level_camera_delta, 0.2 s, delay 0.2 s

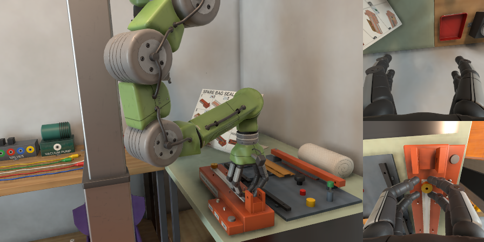R 167 399 811, 0 100 0, -97 0 -25, 15, tips 18 -15 146, 18 16 147, -18 16 147, -18 -16 147. L -147 142 1641, -2 97 26, -99 2 -15, 126, tips 18 74 147, 18 -74 147, -18 -74 147, -18 74 147. Base. Camera 472, -1 22 98, 100 6 0

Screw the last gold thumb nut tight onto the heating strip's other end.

R501500502500500500501t500499500i500499499r500500500 L500501502500500500500 B500500500
